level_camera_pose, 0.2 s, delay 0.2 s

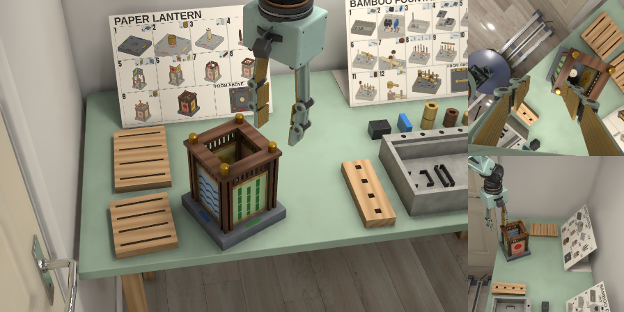R 79 697 888, 0 100 1, -76 -1 65, 70. Base. Camera 1019, -1 66 75, 100 1 0
R520674472500600501424499565070 B500500500

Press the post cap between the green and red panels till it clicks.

R521670463500600500424500565070
